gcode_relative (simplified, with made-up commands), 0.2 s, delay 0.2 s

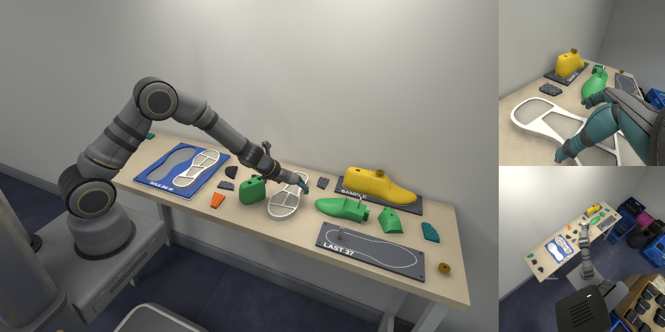R 507 -363 47, 52 0 -86, -1 -100 0, 81, tips 13 -9 104, 17 86 105, 3 88 105. Base. Camera -259 -559 662, 75 35 -57, 43 -90 1

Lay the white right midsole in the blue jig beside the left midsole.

G91 G1 X0.6 Y-0.3 Z-2.4
